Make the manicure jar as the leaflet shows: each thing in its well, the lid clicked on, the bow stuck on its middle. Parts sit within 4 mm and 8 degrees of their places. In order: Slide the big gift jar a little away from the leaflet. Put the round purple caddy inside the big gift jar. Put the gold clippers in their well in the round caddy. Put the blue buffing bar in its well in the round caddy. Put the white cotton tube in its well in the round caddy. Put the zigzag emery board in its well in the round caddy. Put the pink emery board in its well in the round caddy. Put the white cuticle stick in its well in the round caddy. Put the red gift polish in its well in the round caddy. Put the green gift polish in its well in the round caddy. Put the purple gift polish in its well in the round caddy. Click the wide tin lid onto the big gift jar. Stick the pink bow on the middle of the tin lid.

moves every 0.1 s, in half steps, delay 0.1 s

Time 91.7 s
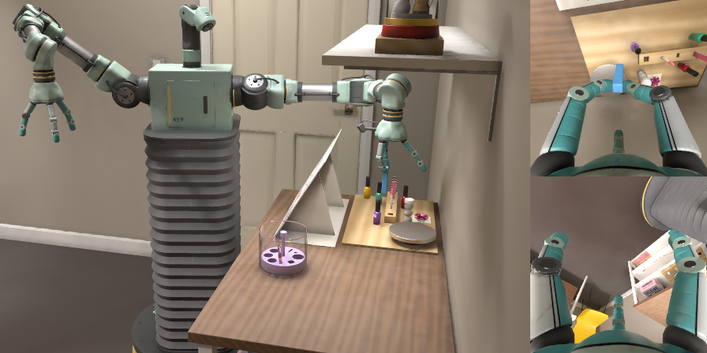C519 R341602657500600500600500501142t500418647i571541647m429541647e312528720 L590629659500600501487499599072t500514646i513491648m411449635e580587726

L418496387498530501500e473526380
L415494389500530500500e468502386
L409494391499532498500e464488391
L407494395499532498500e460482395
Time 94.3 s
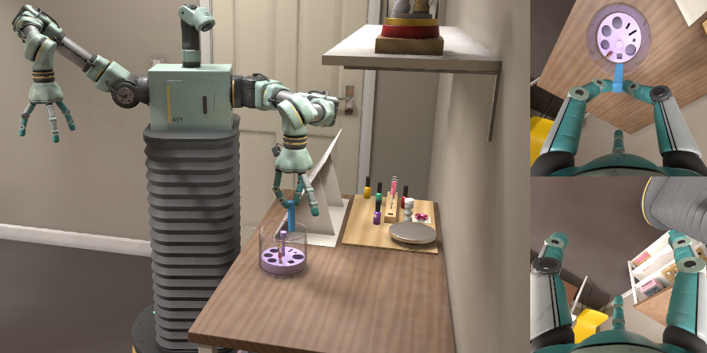C519 R341602657500600500600500501142t500418647i571541647m429541647e311528720 L518632595500600500551500586072t500513646i513491648m411449635e540584661

hold
hold
hold
L504522502498500504500
L507548502496500508500
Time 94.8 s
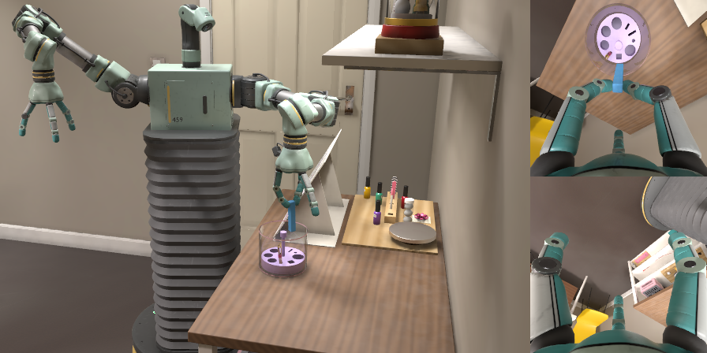C519 R341602658500600500600500501142t500418647i571541647m429541647e311528720 L518633595499600500551501586072t500513646i513491648m411449635e541585662

L508582504496500508500
L505598504495500506500
L502592503
L501572502
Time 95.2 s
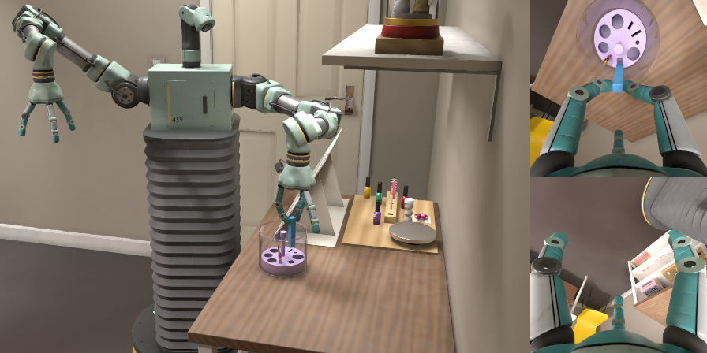C519 R341602658500600500600500501142t500418647i571541647m429541647e311528720 L519648595495600498551504586072t500513646i513491648m411449635e543595664

L500542503
L500518503500500500500
hold
hold
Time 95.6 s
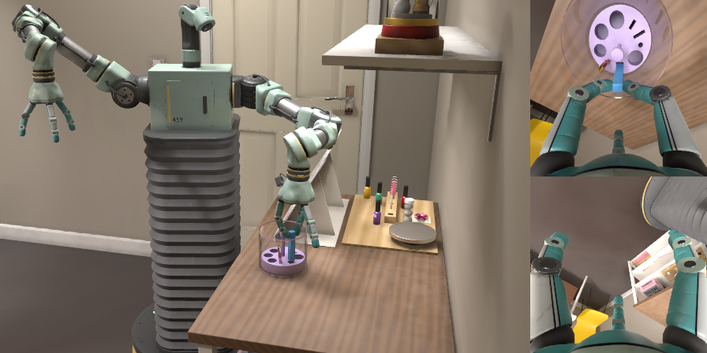C519 R341602658500600500600500501142t500418647i571541647m429541647e311528720 L519654595495600498551505586072t500513646i513491648m411449635e542599664

hold
L500500503
hold
L500504503
L500506503
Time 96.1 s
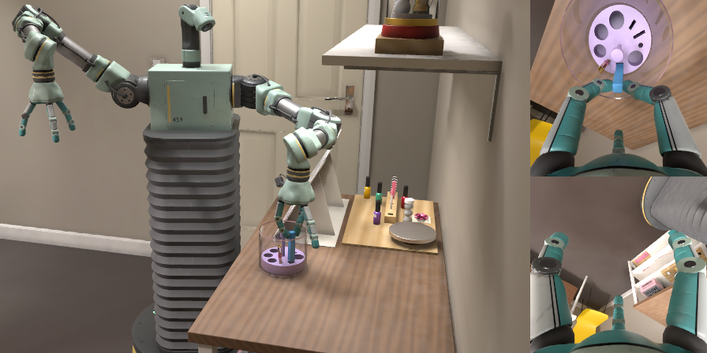C519 R341602658500600500600500501142t500418647i571541647m429541647e311528720 L519654595495600498551504586072t500513646i513491648m411449635e542599664

hold
hold
hold
L501500502
L501502502
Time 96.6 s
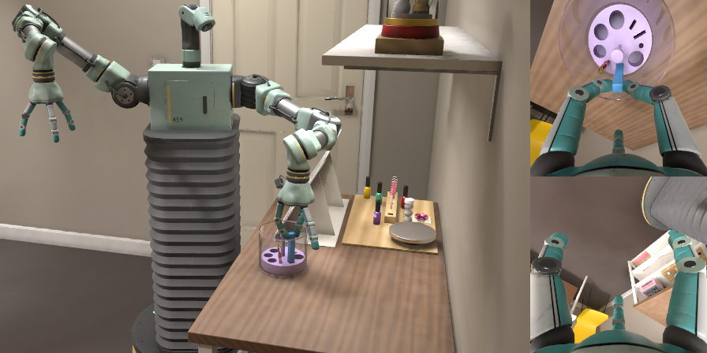C519 R341602658500600500600500501142t500418647i571541647m429541647e311528720 L519655595495600498551505586072t500513646i513491648m411449635e542600664

hold
hold
L501496504
L500490503
hold
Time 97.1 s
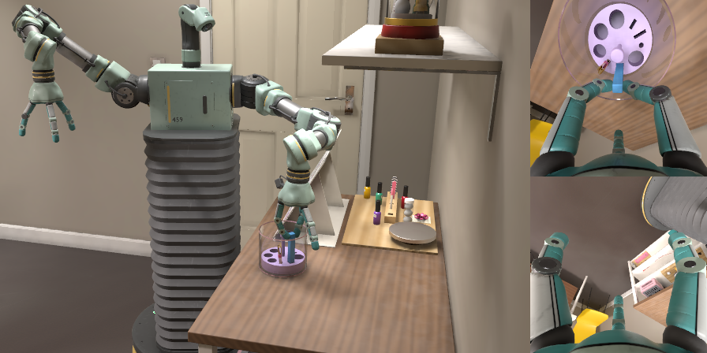C519 R341602658500600500600500501142t500418647i571541647m429541647e311528720 L519655595495600498551505586072t500513646i513491648m411449635e542599664

L500492500
L501500502
L501504502
hold
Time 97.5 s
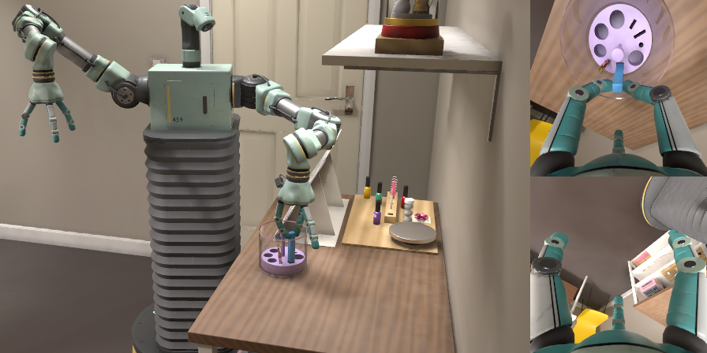C519 R341602658500600500600500501142t500418647i571541647m429541647e311528720 L519654595495600498551504586072t500513646i513491648m411449635e542599664

hold
hold
hold
L500502503
L500508503
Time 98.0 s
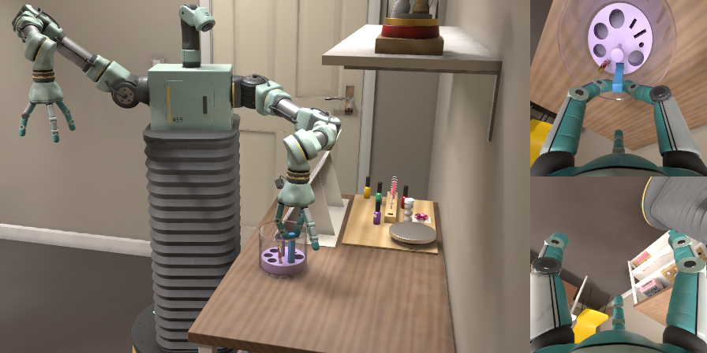C519 R341602658500600500600500501142t500418647i571541647m429541647e311528720 L519655595495600498551504586072t500513646i513491648m411449635e542600664

L500512503
L501512502
L501512502
L500512503
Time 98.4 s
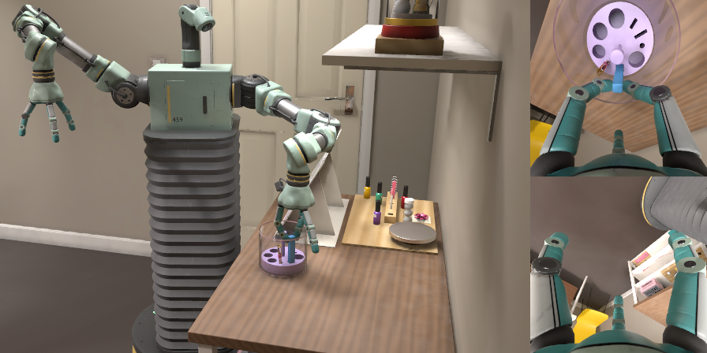C519 R341602658500600500600500501142t500418647i571541647m429541647e311528720 L519658595495600498551504586072t500513646i513491648m411449635e542601664

L500512503
L500510503
L500506503
hold
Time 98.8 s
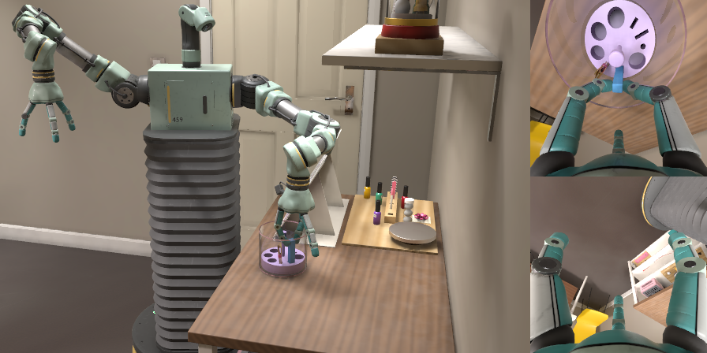C519 R341602658500600500600500501142t500418647i571541647m429541647e311528720 L519660595495600498551504586072t500513646i513491648m411449635e541602664

L500500503
hold
hold
Lt500510500i503498500
Lt500508498i504498500
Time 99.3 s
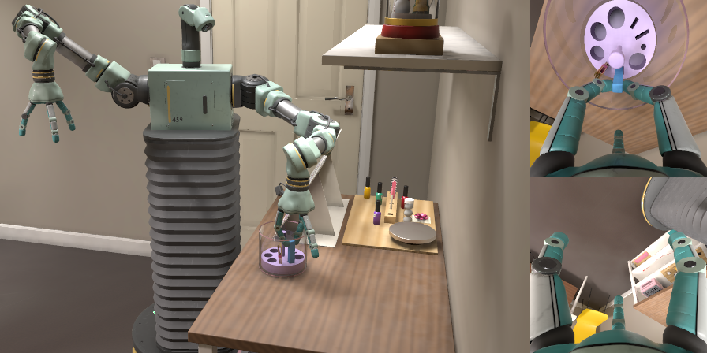C519 R341602658500600500600500501142t500418647i571541647m429541647e311528720 L519660595495600498551504586073t500515646i513491648m411449635e541602664

Lt500508497i505497500
Lt500505499i503498500
Lt500502502i501500500
Li499501500
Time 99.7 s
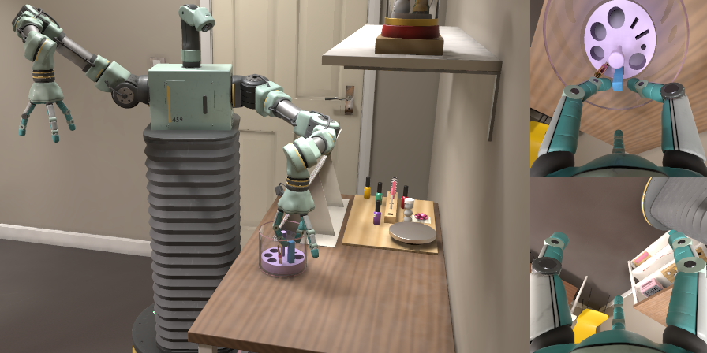C519 R341602658500600500600500501142t500418647i571541647m429541647e311528720 L519660595495600498551504586082t500524645i517489647m411449635e541602664

Lt500499502i499501499
Li499501499
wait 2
L502476503
L504454505
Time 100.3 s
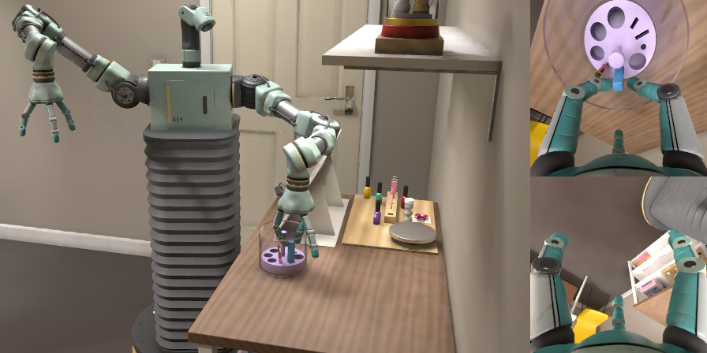C519 R341602658500600500600500501142t500418647i571541647m429541647e311528720 L519660595495600498551504586080t500523647i516490647m411449635e541602664

L519426508
L539416515500504500500
L574432524500522500500
L598460533499544498500
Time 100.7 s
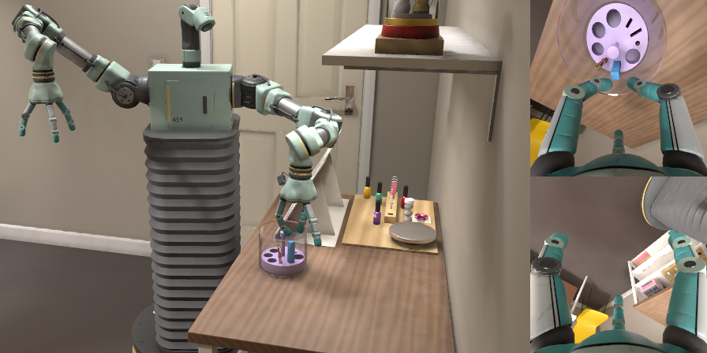C519 R341602657500600500600500501142t500418647i571541647m429541647e311528720 L523649596495600497552505585080t500523647i516490647m411449635e546595666

L612484537499564498500
L608494536496576498500
L600498532496582498500
L592498531496584498500
